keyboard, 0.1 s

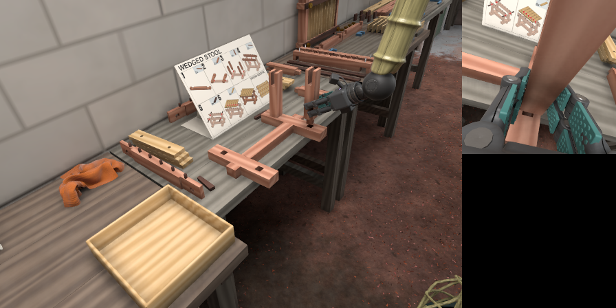R 239 521 958, -63 53 57, 67 0 75, 36. Base. Camera 1438, -6 59 81, 100 10 0

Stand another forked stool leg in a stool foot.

> f1 s1 x10
